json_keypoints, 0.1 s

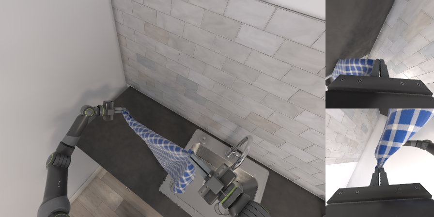R 522 -38 742, 28 95 -14, -82 16 -55, 3. L 682 461 386, 77 -48 -42, 60 33 73, 2. Camera 313 -25 1267, 49 28 -83, 56 -83 6
{"right": {"points": [488.0, -151.6, 759.0, 531.2, -39.6, 748.2, 512.1, -35.9, 735.3]}, "left": {"points": [589.9, 519.4, 435.6, 688.8, 464.8, 393.7, 675.7, 457.6, 377.7]}}

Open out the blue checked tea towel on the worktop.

{"right": {"points": [474.8, -138.5, 737.1, 511.1, -24.5, 720.9, 489.1, -22.2, 708.2]}, "left": {"points": [567.1, 528.6, 411.5, 666.5, 477.7, 366.3, 654.8, 472.4, 350.9]}}
